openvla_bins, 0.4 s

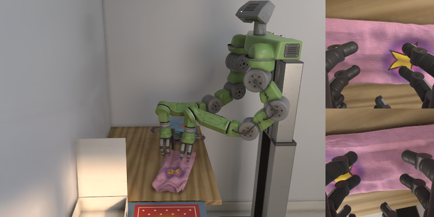R 30 243 1763, 10 95 30, 30 -32 90, 57, tips 18 -36 147, 18 36 147, -18 37 146, -18 -37 147. L 129 263 1706, -10 93 35, -23 32 -92, 57, tips 19 36 147, 18 -36 147, -18 -36 147, -18 36 147. Base. Camera 910, -1 -94 -33

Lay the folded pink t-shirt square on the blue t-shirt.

128 128 128 128 128 128 116 128 128 128 128 128 128 128 128 128 128 128 128 132 123 141 129 138 131 116 128 128 128 128 128 128 128 128 128 128 128 128 134 125 139
